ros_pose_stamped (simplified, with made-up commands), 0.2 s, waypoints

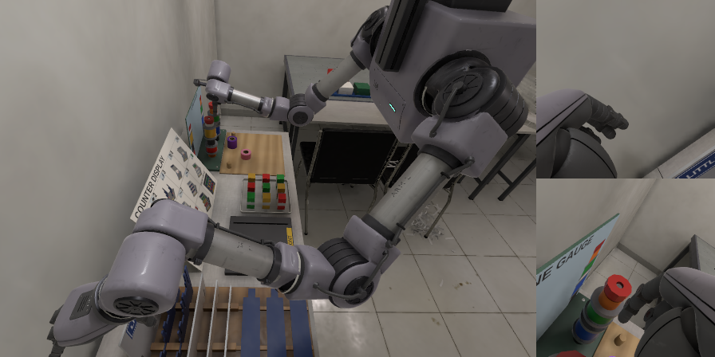R 561 -436 1058, 8 2 -100, 2 -100 -2, 39, tips 17 10 124, 24 84 125, 5 43 70, -12 42 62, -27 39 56. L 616 442 1147, 0 -2 -100, -100 1 0, 96, tips 15 12 123, 26 -105 124, 5 -106 125, -16 -106 122, -40 -102 103. Base. Camera 397 611 1633, -6 -73 -68, -100 2 7
right_pose: {position: {x: 0.5606, y: -0.4359, z: 1.0580}, orientation: {x: -0.999, y: -0.009, z: -0.042, w: 0.010}}
right_gripper: {position: 0.0386}
right_thumb: {thumb_x: 0.0173, thumb_y: 0.0096, thumb_z: 0.1244}
right_index: {index_x: 0.0238, index_y: 0.0837, index_z: 0.1255}
right_middle: {middle_x: 0.0050, middle_y: 0.0428, middle_z: 0.0704}
right_ring: {ring_x: -0.0115, ring_y: 0.0416, ring_z: 0.0618}
right_little: {little_x: -0.0274, little_y: 0.0391, little_z: 0.0557}
left_pose: {position: {x: 0.6156, y: 0.4415, z: 1.1465}, orientation: {x: 0.704, y: -0.710, z: 0.010, w: 0.007}}
left_gripper: {position: 0.0960}
left_thumb: {thumb_x: 0.0150, thumb_y: 0.0120, thumb_z: 0.1231}
left_index: {index_x: 0.0259, index_y: -0.1055, index_z: 0.1244}
left_middle: {middle_x: 0.0050, middle_y: -0.1062, middle_z: 0.1253}
left_ring: {ring_x: -0.0161, ring_y: -0.1063, ring_z: 0.1217}
left_little: {little_x: -0.0397, little_y: -0.1020, little_z: 0.1032}
base: {forward: 0.0000, left: 0.0000, turn_left: 0.000}

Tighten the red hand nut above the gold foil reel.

right_pose: {position: {x: 0.4959, y: -0.5012, z: 1.0287}, orientation: {x: -0.984, y: -0.126, z: -0.121, w: 0.030}}
right_gripper: {position: 0.0465}
right_thumb: {thumb_x: 0.0153, thumb_y: 0.0037, thumb_z: 0.1241}
right_index: {index_x: 0.0242, index_y: 0.0876, index_z: 0.1254}
right_middle: {middle_x: 0.0050, middle_y: 0.0431, middle_z: 0.0738}
right_ring: {ring_x: -0.0115, ring_y: 0.0406, ring_z: 0.0658}
right_little: {little_x: -0.0275, little_y: 0.0384, little_z: 0.0586}
left_pose: {position: {x: 0.6152, y: 0.4411, z: 1.1462}, orientation: {x: 0.704, y: -0.710, z: 0.010, w: 0.007}}
base: {forward: 0.0003, left: 0.0000, turn_left: 0.001}
